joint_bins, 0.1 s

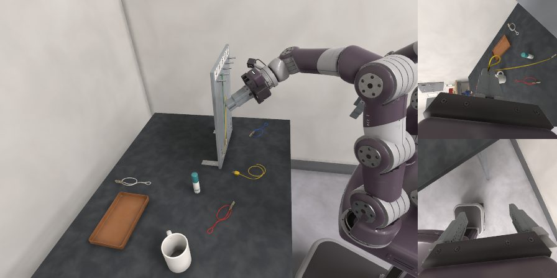R joints 50 -19 2 144 23 46 107, 241 -311 189, 32 5 -95, 14 -99 -1, 94. L joints -22 14 -8 99 115 -72 15, 505 213 392, 51 72 -47, -17 -45 -88, 3. Torso joints 579. Base. Camera 89 765 789, 55 -58 -60, -77 -64 -9

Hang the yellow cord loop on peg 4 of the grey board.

128 128 128 128 128 128 128 255 118 138 129 118 119 119 141 16 128 128 128 128
